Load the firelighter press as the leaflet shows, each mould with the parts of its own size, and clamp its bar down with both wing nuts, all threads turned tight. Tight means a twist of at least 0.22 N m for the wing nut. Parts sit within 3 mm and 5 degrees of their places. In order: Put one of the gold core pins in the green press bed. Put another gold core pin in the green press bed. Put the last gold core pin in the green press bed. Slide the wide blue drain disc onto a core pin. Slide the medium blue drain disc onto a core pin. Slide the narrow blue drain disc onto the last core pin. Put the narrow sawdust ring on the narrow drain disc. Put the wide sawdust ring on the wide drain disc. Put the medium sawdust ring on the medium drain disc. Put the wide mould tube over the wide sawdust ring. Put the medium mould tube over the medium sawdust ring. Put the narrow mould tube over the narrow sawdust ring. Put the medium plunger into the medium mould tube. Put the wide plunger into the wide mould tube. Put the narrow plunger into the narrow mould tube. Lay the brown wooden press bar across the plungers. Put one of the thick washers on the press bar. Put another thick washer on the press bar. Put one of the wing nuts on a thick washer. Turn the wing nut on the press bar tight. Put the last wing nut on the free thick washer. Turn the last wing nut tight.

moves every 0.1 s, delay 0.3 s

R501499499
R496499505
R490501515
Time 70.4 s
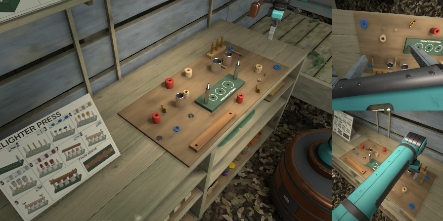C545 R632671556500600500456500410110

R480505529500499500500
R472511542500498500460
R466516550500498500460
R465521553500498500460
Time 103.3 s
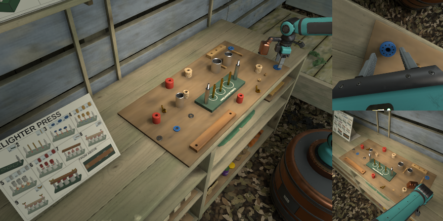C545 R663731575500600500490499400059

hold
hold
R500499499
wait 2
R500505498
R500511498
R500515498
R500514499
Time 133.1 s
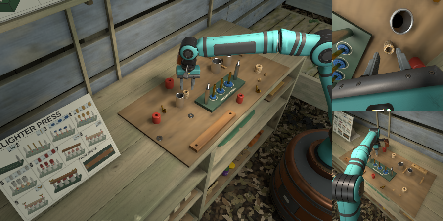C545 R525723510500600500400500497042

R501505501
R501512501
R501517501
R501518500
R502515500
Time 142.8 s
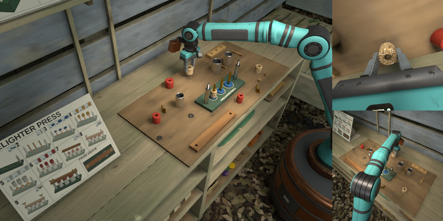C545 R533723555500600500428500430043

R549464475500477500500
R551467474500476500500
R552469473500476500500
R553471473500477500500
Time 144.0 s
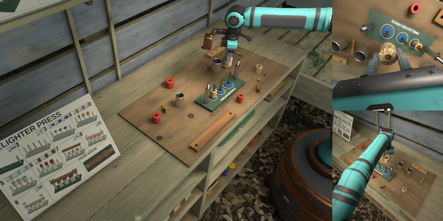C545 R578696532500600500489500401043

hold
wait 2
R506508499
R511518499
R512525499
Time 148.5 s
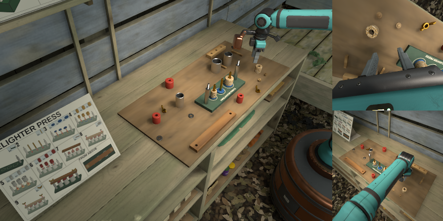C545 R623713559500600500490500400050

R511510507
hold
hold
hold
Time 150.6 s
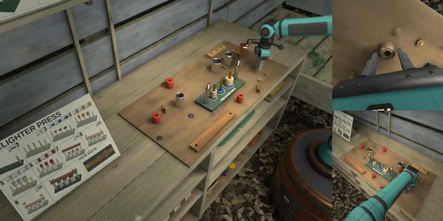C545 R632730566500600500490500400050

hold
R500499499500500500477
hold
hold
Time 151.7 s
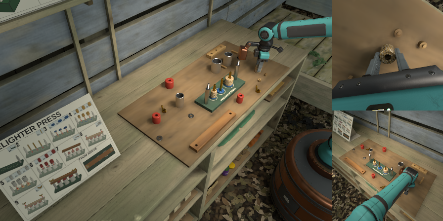C545 R632731566500600500490500400036

R483439486
R473442478
R462450470
R456457465
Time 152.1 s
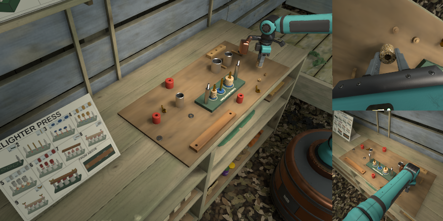C545 R630717565500600500490500400036

R451464461
R449469459
R447475458
R446480457
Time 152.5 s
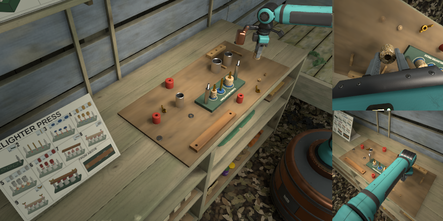C545 R618701555500600501490501400036

R445485457
R445489456
R444495456
R444500456
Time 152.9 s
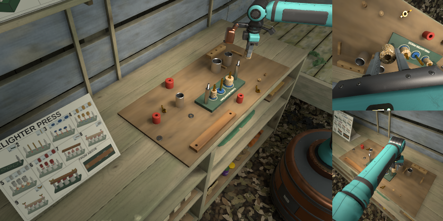C545 R600692541501600501490501400036

R447507459
R453512463
R464514471
R476513480
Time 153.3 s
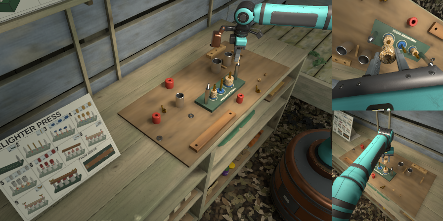C545 R581691527501600501490501400036

R487509489
hold
hold
hold
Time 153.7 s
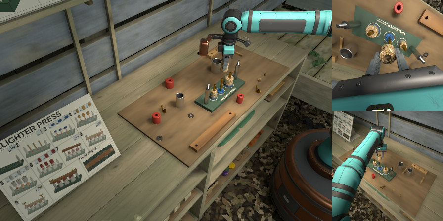C545 R568696517500600500490500400036

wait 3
R502498501
hold
hold
R502499500
hold
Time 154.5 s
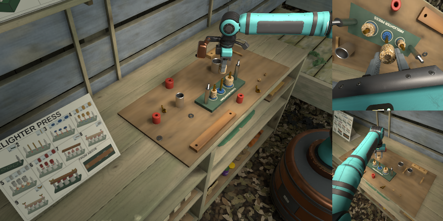C545 R568696517500600500490500400036

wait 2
R505509500
R508519500
R508525500
R505525500
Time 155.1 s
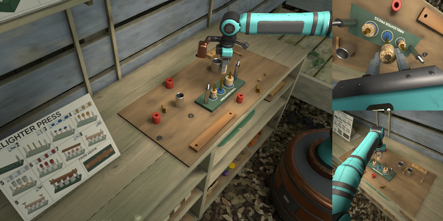C545 R569698517500600500490500400036

R503521500
R502518500
R501521500
R501529500
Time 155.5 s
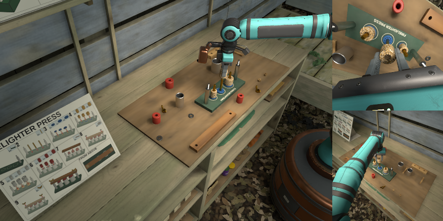C545 R570706517500600500490500400036

R501538500
R501540500
R501535500
R501526500
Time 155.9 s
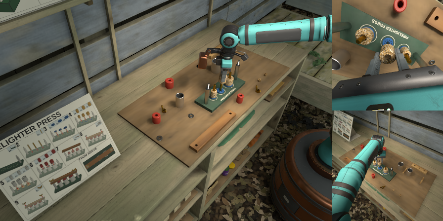C545 R570715517500600500490500400036

R501514500
R501506500
hold
hold
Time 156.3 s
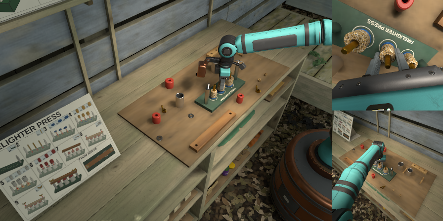C545 R570725517500600500490500400036

R501500500500500500514
hold
hold
hold
R501498500
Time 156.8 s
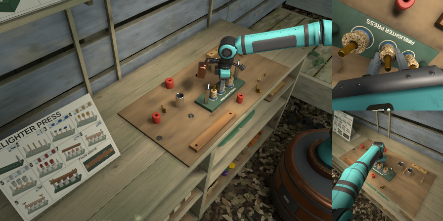C545 R570726517500600500490500400048

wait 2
R501488500
R501476500
R501459501
R501449504
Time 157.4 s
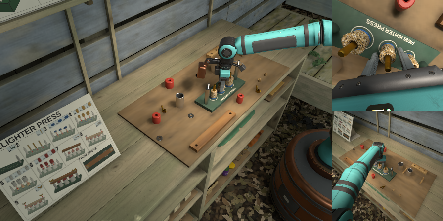C545 R570725517500600500490500400050

R501449518
R502457534500500500518
R502472550
R502486558
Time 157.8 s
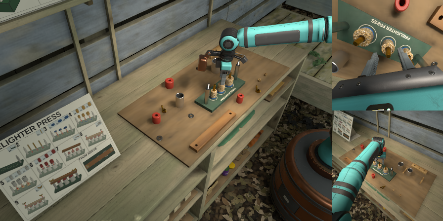C545 R570711519500600500490500400050

R502499562
R502507563
R502513563
R502517561
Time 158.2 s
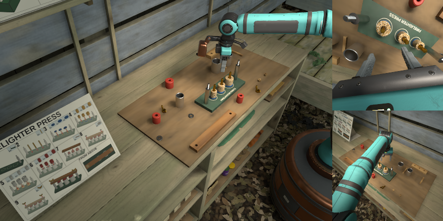C545 R570704537500600500490500400068

R502520556
R502520548
R501518536
R501514524
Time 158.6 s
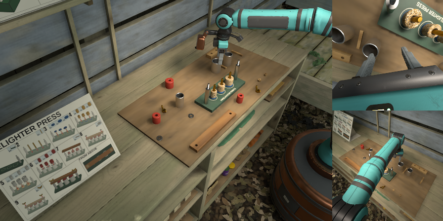C545 R571710558500600500490500400068

R501508513
hold
hold
hold
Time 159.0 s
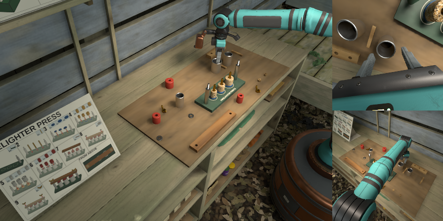C545 R571715568500600500490500400068

hold
hold
hold
R500499498
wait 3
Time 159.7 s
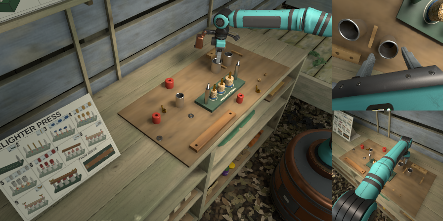C545 R571715568500600500490500400068

hold
R500505499
R500512499
R500517499
R501518499
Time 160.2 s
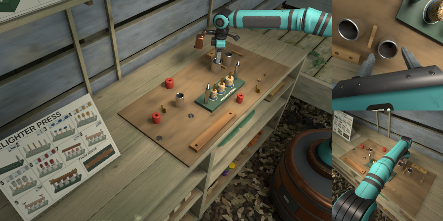C545 R571716568500600500490500400068

R501516499
R501513499
R501508500
hold
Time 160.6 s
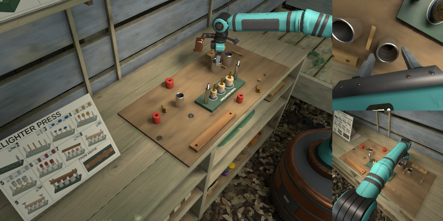C545 R571722568500600500490500400068

R501500500
R500499499500500500477
hold
hold
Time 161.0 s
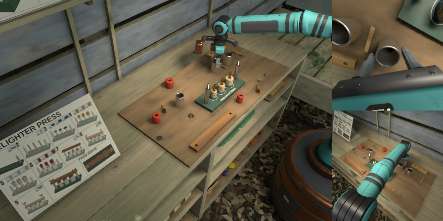C545 R571724568500600500490500400068

hold
hold
hold
hold
hold
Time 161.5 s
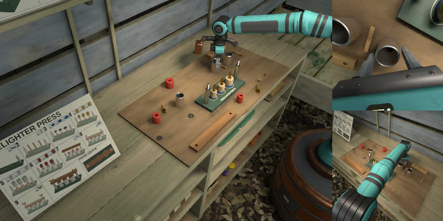C545 R571724568500600500490500400055

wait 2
R501487498
R502475496
R505459486
R509450475
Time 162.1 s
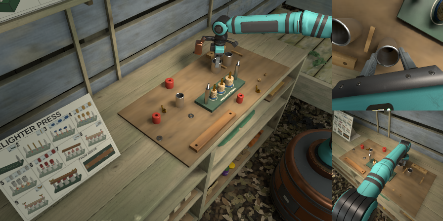C545 R571724568500600500490500400055

R513447462
R515450454
R517457448
R518464445
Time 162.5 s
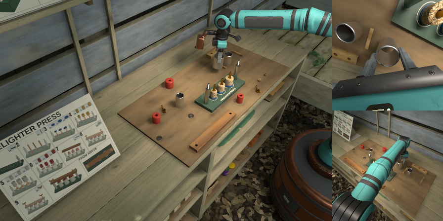C545 R573709561500600500490500400055

R518472444
R518481447
R514492457
R511499469
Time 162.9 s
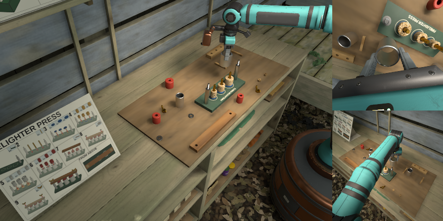C545 R579697543500600501490501400055

R506501483
hold
hold
hold
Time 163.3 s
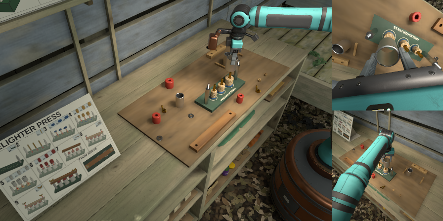C545 R582695531500600500490500400055

hold
hold
R502498500
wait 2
R501508500
R501519500
R501528501
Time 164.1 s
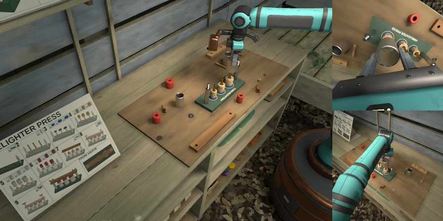C545 R583695531500600500490500400055

R501531500
R501528500
R501524500
R501524500
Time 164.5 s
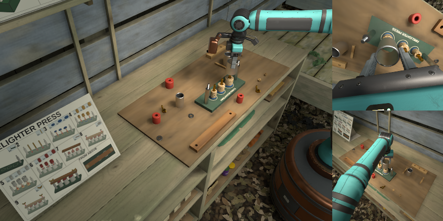C545 R583702531500600500490500400055

R501527500
R501525500
R501520500
R501515500
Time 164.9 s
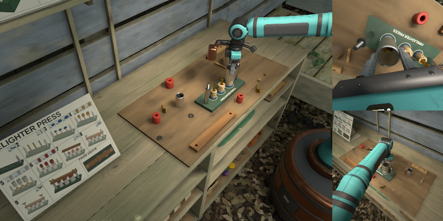C545 R583711531500600500490500400055

R501511499
hold
R501503500
hold
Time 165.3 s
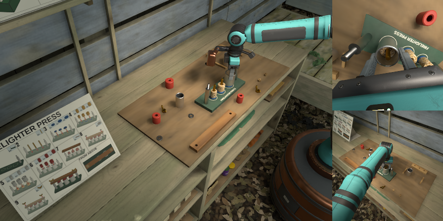C545 R583719531500600500490500400055

R501499500
hold
hold
R501500500500500500513
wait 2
